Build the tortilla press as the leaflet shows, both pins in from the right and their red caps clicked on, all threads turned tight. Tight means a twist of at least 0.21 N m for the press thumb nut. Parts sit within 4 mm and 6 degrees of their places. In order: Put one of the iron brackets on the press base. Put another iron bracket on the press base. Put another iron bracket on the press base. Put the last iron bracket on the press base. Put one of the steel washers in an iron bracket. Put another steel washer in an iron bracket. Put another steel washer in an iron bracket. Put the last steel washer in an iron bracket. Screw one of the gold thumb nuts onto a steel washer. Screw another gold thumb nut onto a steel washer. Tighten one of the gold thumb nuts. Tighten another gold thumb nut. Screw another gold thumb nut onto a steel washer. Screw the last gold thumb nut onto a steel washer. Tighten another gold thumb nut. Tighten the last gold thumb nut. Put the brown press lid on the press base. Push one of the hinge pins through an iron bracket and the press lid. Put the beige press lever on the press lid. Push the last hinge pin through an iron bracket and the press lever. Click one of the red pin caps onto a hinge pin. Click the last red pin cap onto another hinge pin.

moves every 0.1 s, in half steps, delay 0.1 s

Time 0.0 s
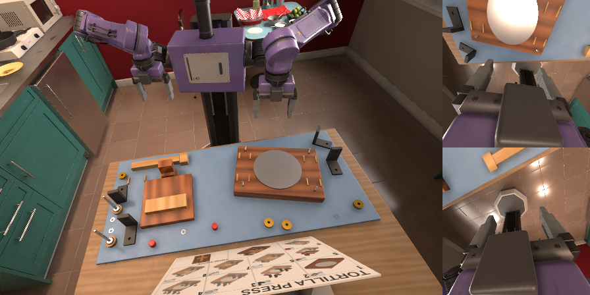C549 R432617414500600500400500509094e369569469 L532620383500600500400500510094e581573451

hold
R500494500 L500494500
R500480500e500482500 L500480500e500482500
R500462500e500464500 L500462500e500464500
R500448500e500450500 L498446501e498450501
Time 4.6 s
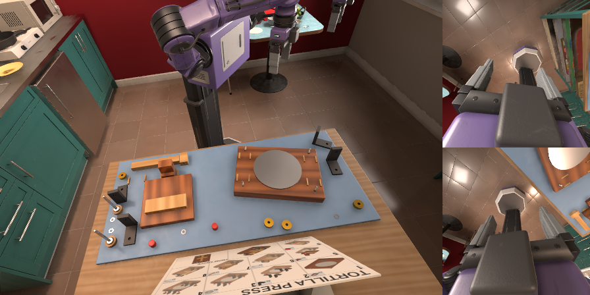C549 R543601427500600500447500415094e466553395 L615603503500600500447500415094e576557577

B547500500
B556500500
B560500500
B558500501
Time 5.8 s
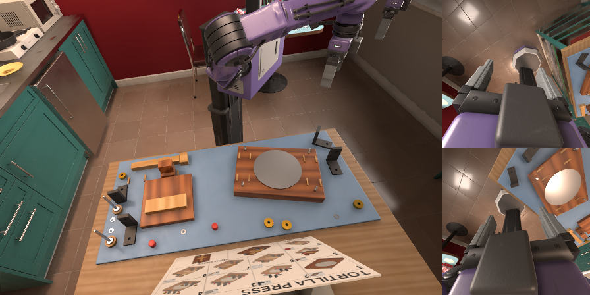C549 R576601401500600499443500418094e497553372 L651604474500600500443500418094e616557549

R501504491 L503502490 B500500442
B500500434
L497498497 B500500428
B500500425
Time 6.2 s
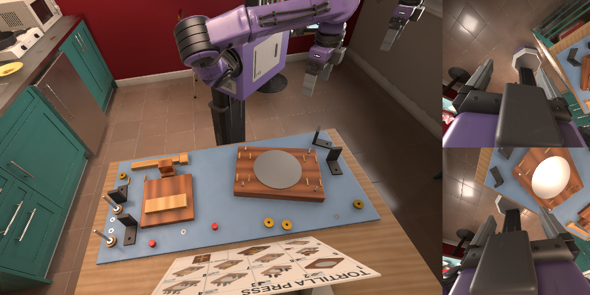C549 R559602390500600500429500430094e476553377 L647604447500600500429500430094e626557528

B500500423
B500500425
B500500430
B500500439
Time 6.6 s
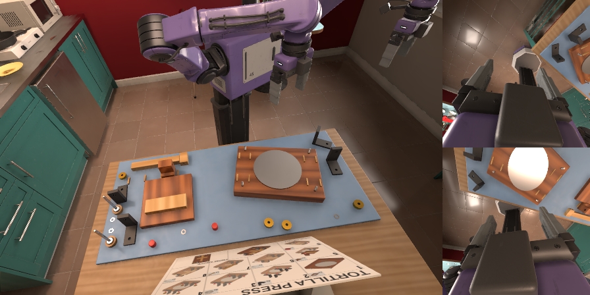C549 R539602383500600500416500445094e458553385 L636604422500600500416500445094e631557509

B500500449
B500500460
R503498501 L503500503 B500500473
L503500503 B500500488
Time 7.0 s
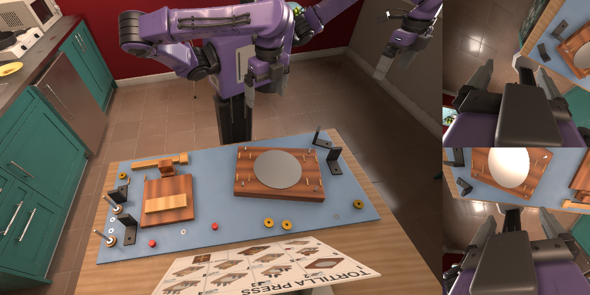C549 R523601381500600500409500458094e441553397 L625604405500600500409500458094e633557488

R504500500 L504500505
hold
hold
L500500500
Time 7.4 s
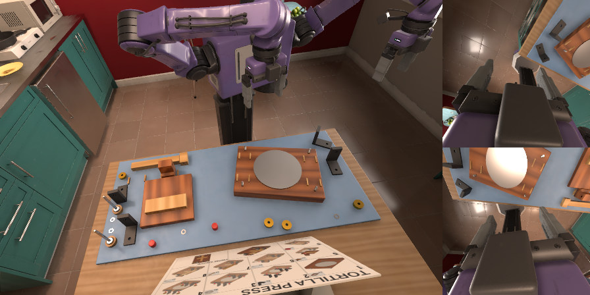C549 R523601381500600500409500458094e441553397 L625604405500600500409500459094e634557488

hold
hold
hold
hold
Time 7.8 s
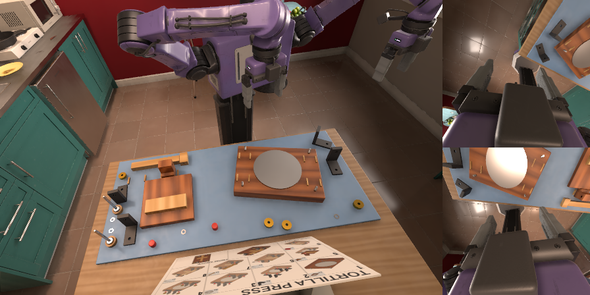C549 R523601381500600500409500458094e441553397 L625604405500600500409500458094e634557488

R471510492500512500500 L484520487500484500460
R436522479500526500460 L464542469500466500460
R400534468500538500460 L442568449500448500460
R381540462500544500460 L427580438500440500479e471486434
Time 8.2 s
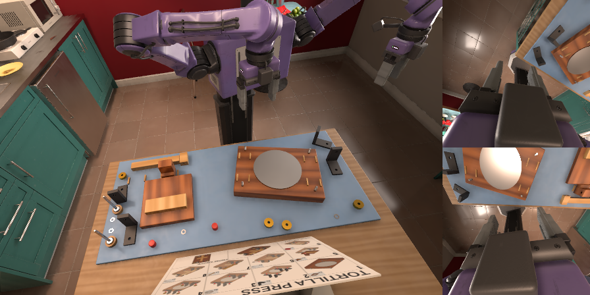C549 R514605378500600500404500471056e432557398 L620611400500600500418500442046e631555483

R374542461500546500467e399580515 L421588434500434500500e464490422
R374540461500546500500e404602513 L423590433500434500500e457494416
R375540460501546502500e413614518 L426592434498434501500e449498412
R374542461501544502500e423614527 L426594434498434501500e444504410
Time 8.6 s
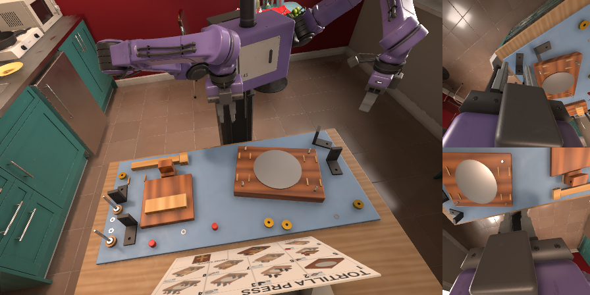C549 R490612370501600500400501500023e414575401 L606627388500600501449501414034e623554467

R372542461501544502500e435616531 L426594436497432499500e440510411
R372542461501544502500e447616535 L430590441497430499500e438516417
R372542461501544502500 L449576455498438501500
R374542461499544503500e467596543 L470560471498452501500
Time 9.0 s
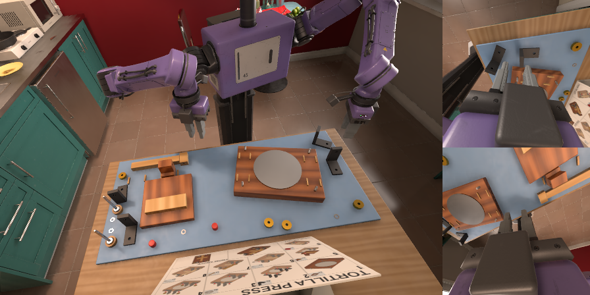C549 R466620363501600500404501529023e403597408 L593644377500600501490501400034e612556451

R375540460500542504500e473572547 L487540488498472501500
R374540463500544504500e478546549 L497526497
R372542461501544504500e480526548 L500514500
R369542460501544502500e481512550
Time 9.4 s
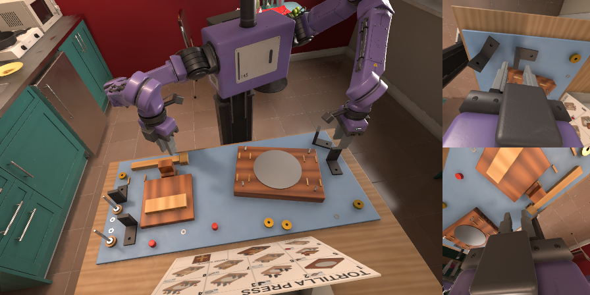C549 R443628356501600500416501554023e398609417 L592650375500600501503501400034e609558448

R369542460501544502500e484498542
R371542459499546503500e488494535
R374544461499548503500e493494520
R373544459499550503500e497502510
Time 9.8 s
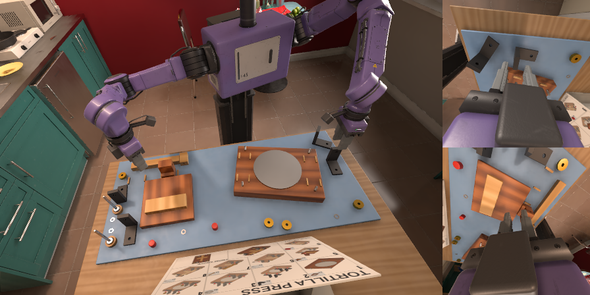C549 R419636348501600501435500576023e396608424 L592650375500600500502500400034e610558448

R375546460499552503500
R382548462499554503500
R408546471499552503500
R439540481498544501500
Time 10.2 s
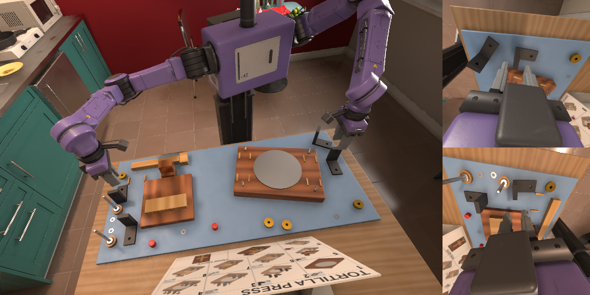C549 R399644342500600501461499592023e396609424 L592650375500600500502500400034e610558448

R470530490498528501500
R490520495
R499510498
R499504498
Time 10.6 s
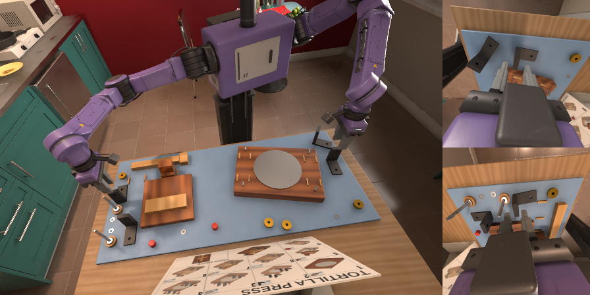C549 R394650340501600500476500597023e396610423 L592650375500600500502500400034e610558448

hold
hold
hold
R503516501 L500516500
R503532501 L498532501498498501500
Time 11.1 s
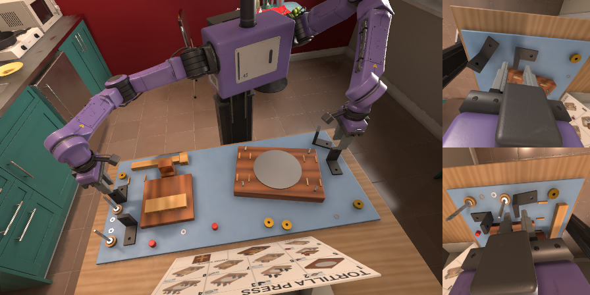C549 R394650340500600500476500597023e396610423 L592650375500600500502500400034e609558448

R500546500 L498546501
R500546500498498501500 L500546500
R500536500 L500534500
R503520501 L501520502
